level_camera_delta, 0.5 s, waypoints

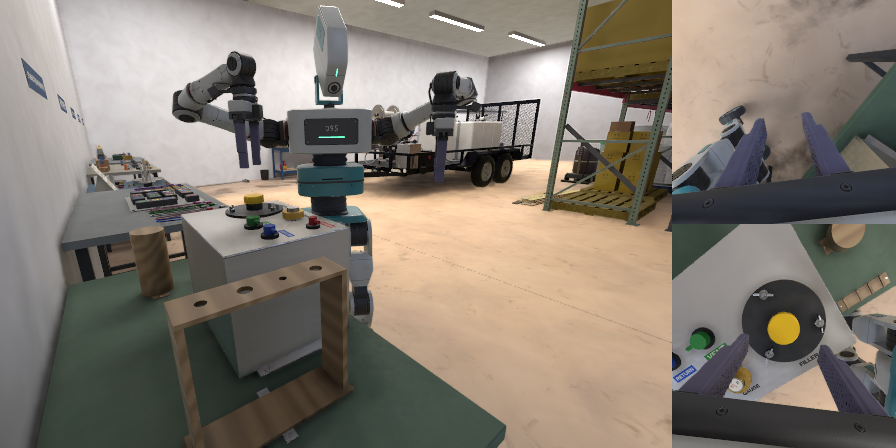R -252 81 929, 0 100 0, 10 0 99, 90. L 308 133 941, 0 100 0, -22 0 -98, 47. Base. Camera 522, 0 28 96, 100 2 0

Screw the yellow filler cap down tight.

done
